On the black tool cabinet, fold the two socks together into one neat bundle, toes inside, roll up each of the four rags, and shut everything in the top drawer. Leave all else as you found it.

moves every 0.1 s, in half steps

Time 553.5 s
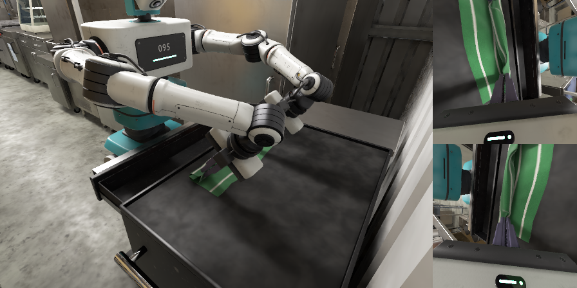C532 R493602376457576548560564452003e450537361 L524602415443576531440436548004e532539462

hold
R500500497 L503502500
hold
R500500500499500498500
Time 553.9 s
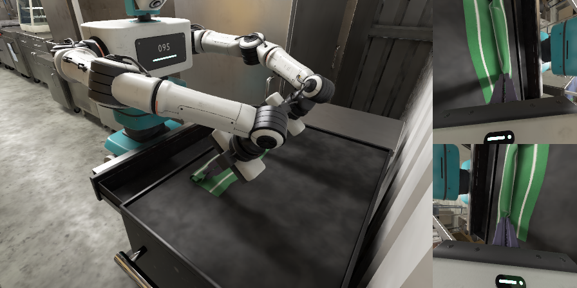C532 R493603375457577547560563452003e451537362 L524603415444577531440437548004e531539461

R500500500
hold
hold
R502500499499500498500 L502500499497500497500
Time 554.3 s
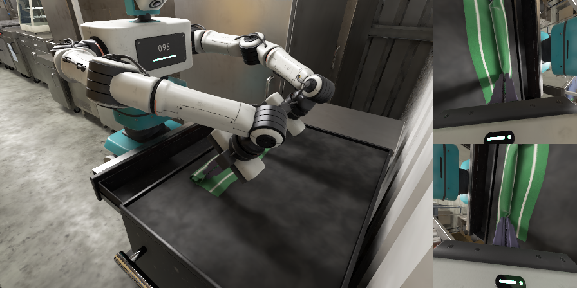C532 R493603375458577547561563451003e450537361 L525603415444577531439437548004e531539461

R505500496496500495505 L505500496495500494504
R506500495494500492500 L506498495494500492500
R506498495491500489513 L508498494492500491511
R506496495491500489500 L508496494491500489500
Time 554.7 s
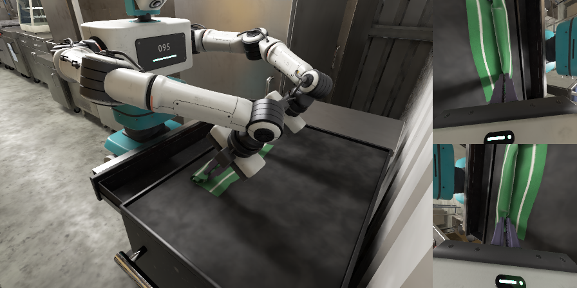C532 R494603374462582543564557449016e447534359 L526603414449581527436443551004e534536464

R508494494491500489505 L508492494491500489517
R509492492491500489500 L509492492491500489500
R511492491491500489500 L511494491490500488500
R514494489490500488500 L514494489490500488500
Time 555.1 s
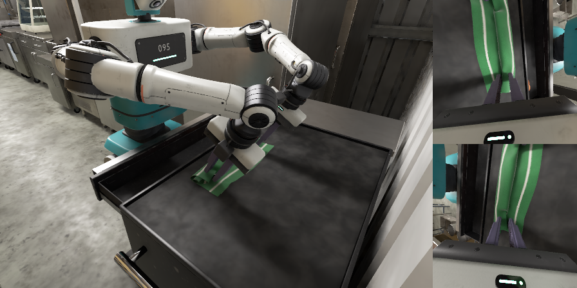C532 R496601373469587538569548445021e444530357 L528601412457588522431452555021e536530469

R516494487489500486503 L516492487489500486500e505470516
R512490490489500486500 L511490488487500487500e508464522
R506486495487500484503 L508486494487500487506
R503480497487500484500 L503482497487500484500
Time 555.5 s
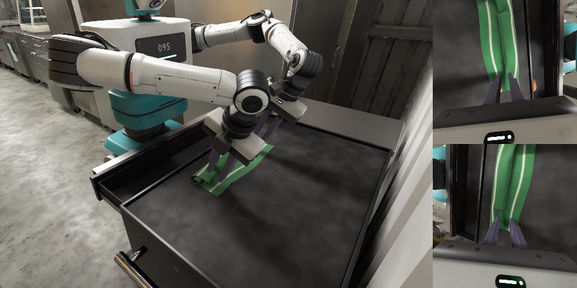C532 R499599371479593529573535442027e439525355 L530599410466593514427465559021e538523473

R502478499487500484503 L502478499487500484509
R500480500487500484500 L500480500487500484500
R497486503487500484503 L497486503487498484503
R489492509487500484500e457474491 L489492509487498484500
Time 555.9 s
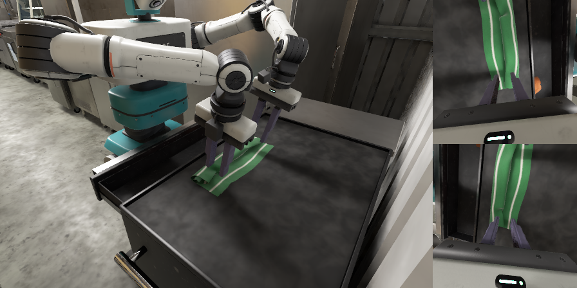C532 R499595371491598520577519439033e430520352 L530595410478598504423480561033e540514481

R480494516487500484504 L480494516487500484503
R470496524487500484500 L472494525487502484500
R464496529487500484500 L464496529486500486500
R466498528490500488500 L466498528490500488500
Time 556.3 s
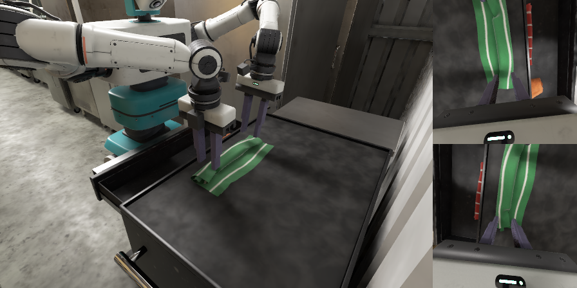C532 R493594376503599510578503438037e419515350 L524594415490599494422496562036e540506490

R472500523495500491500 L472498523492500491500e492470522
R486500511499500496500 L486500511e493480511
R495500504 L495500504500500500503e497494503
hold
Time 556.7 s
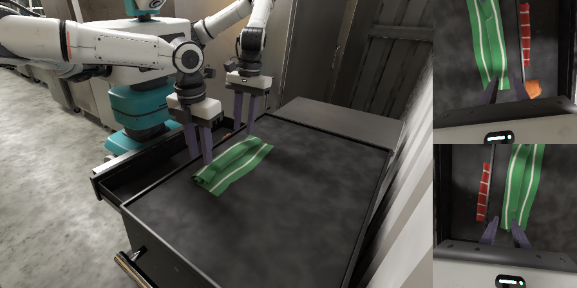C532 R489594379508599507578498437037e414515349 L520594418495599490422502562036e539502494

hold
L500500500
hold
hold
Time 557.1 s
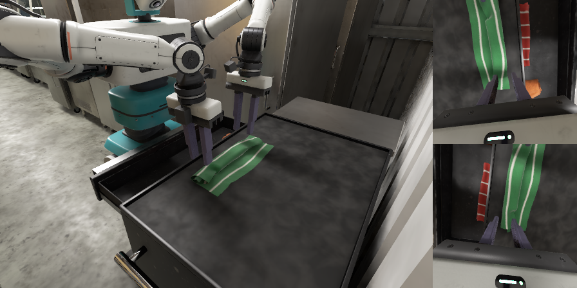C532 R489594379508599507578498438037e414515349 L521594418495599491422502562039e539502493

R503506503 L499506498498500501500
R505512506502500499503 L497514497497500503500
R508520509502500496500 L497522497497500503500
R509524511503500495500 L496526495494500502500
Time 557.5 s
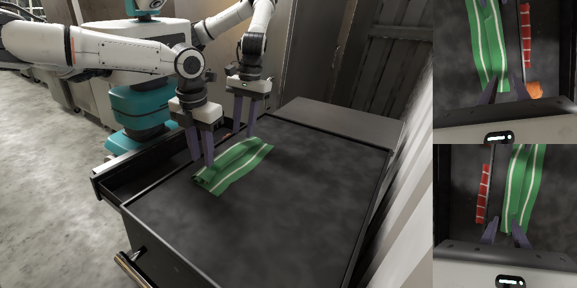C532 R490597380510599508578498438037e415516349 L520598417493599489422502562039e540504493

R506526508506500495500 L496526495493500503500
R503526507506500495500 L497526497
R503526503 L499528498497500503500
R500526500 L500528500
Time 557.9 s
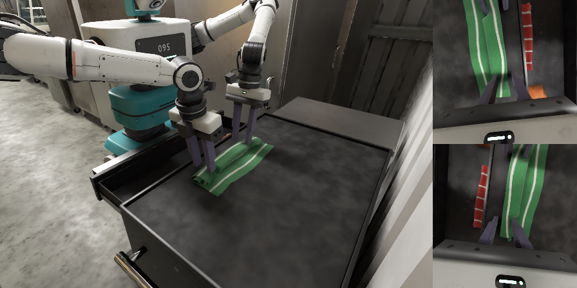C532 R491603381512599512578498437040e414519348 L519604417491599485422502562039e542507494

R500522500 L501522502
R500518500 L500516500
L500510500
R500504500
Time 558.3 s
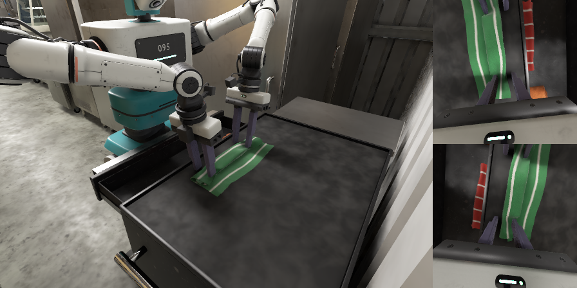C532 R491606381513599511578497438040e415521347 L520606417492598485422503562039e542508493

L500506500
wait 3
R499502498
L500504500
R500502500500500500493 L500504500501502502494
R503502497 L502504499
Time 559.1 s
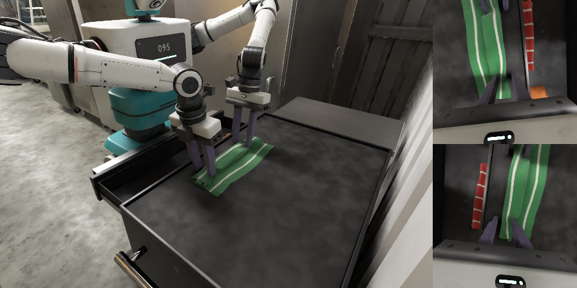C532 R491606381513599511578497438040e415521347 L520606417491598485422503562039e542508493

R506502495501500502486 L505504496500500500486
R508502494 L506504495
R506502495500500500490 L507504497501500502493
R505502493 L506504495
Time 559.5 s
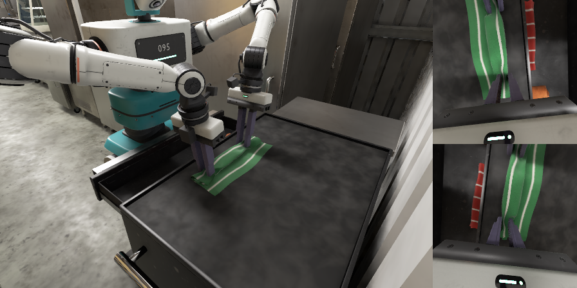C532 R493605380513599511578497438019e415521347 L521606416491598485422503562019e543509493

R505504493500500500492 L508506494500500500492
R507502492 L508506494
R507504492500500500494 L509506495501500502494
R508504494500500500494 L509506495501500502494
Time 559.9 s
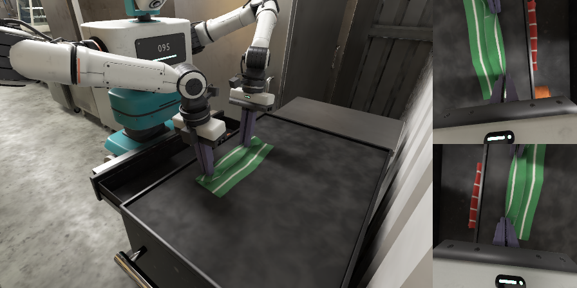C532 R494605379513598511578497438003e416521347 L522606414491598484422503562006e543510492

R508502494 L510508497
hold
R502502496 L503506500
hold
hold
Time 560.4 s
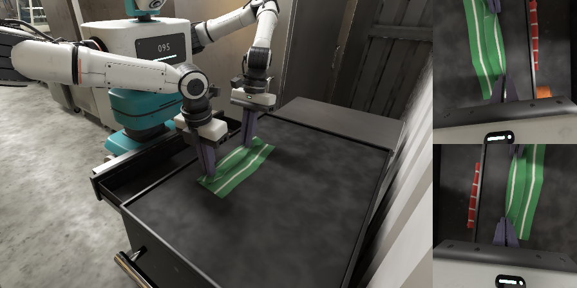C532 R495605379513598512578497438003e417522347 L523606414491598484422503562006e543510492

hold
R500502500500500500505
R498502501500500500510
R497500500
R497494500501500502523
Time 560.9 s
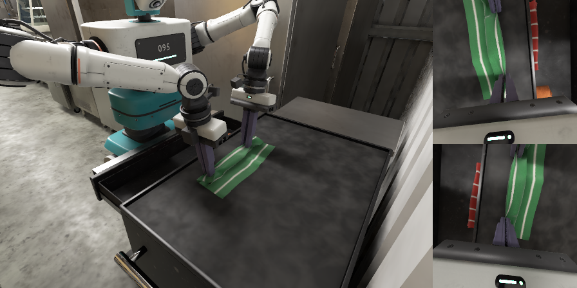C532 R494605379513598512578497438012e416522347 L523606414491598484422503562006e543510492

R498484504
R502474506500500500513
R506474508
R509480511502500499504
